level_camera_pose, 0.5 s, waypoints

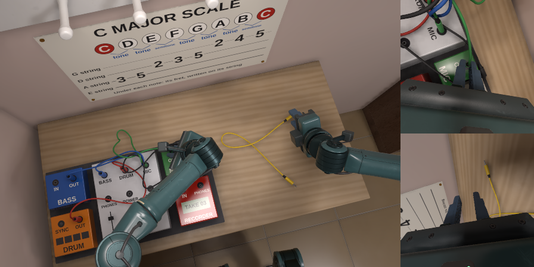R 253 906 301, -17 71 68, 28 70 -66, 26. L -95 970 217, -48 85 20, 35 -2 94, 9. Base. Camera 1039, -1 96 27, 100 1 0
R563726325483571568528570434026 L476743304452585520535498594009 B500500500

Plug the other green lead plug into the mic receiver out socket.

R563727326483571568529570434026 L476742304452586519535499594000
